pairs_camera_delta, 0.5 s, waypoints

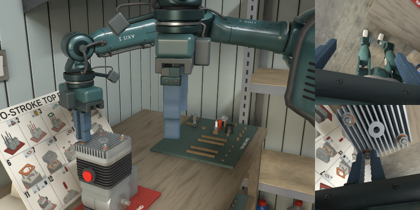R -176 72 780, 0 96 28, 73 20 -65, 12. L 29 15 491, 0 96 29, 17 -29 94, 110. Base. Camera 516, 0 -96 -29

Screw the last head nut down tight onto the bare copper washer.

R: position x=+0 y=+0 z=+0 rotation rx=+0.0 ry=-2.1 rz=-0.6 grip=+15 | L: position x=+0 y=+0 z=+0 rotation rx=-0.1 ry=+0.0 rz=+0.0 | base forward=+0 left=+0 turn_left=+0.0
